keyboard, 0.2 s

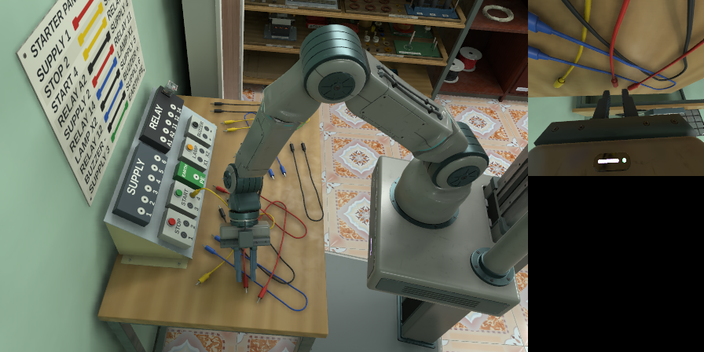R 7 856 411, 6 71 -70, 100 0 10, 21. Base. Camera 1692, 4 77 64, 100 -6 0

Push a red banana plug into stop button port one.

> a1 f5 w1 q1
